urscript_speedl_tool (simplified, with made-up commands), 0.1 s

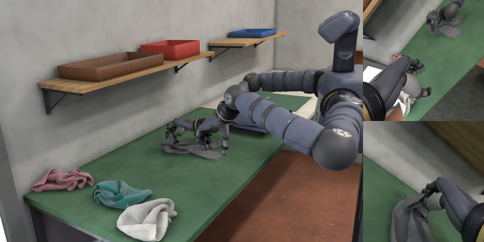R -83 580 1502, -61 74 29, -66 -68 33, 0, tips 15 52 119, 21 62 126, 2 57 124, -12 53 122, -28 55 109. L 89 454 1046, 0 100 0, 64 0 -77, 52, tips 15 -13 124, 21 -80 125, 4 -80 125, -13 -81 122, -27 -83 109. Base. Camera 647, -2 32 95, 100 5 0

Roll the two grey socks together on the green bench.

right: speedl(in_tool([0.000, -0.042, -0.008, -0.32, -0.03, 0.00]), a=5)
right: rq_move(255)
right: set_thumb([0.000, 0.000, 0.000])
right: set_index([0.000, 0.000, 0.000])
right: set_middle([0.000, 0.000, 0.000])
right: set_ring([0.000, 0.000, 0.000])
right: set_little([0.000, 0.000, 0.000])
left: speedl(in_tool([0.000, 0.000, 0.000, 0.00, 0.00, 0.00]), a=5)
left: rq_move(117)
left: set_thumb([0.000, 0.000, 0.000])
left: set_index([0.000, 0.000, 0.000])
left: set_middle([0.000, 0.000, 0.000])
left: set_ring([0.000, 0.000, 0.000])
left: set_little([0.000, 0.000, 0.000])
set_base([0.000, 0.000, 0.00])
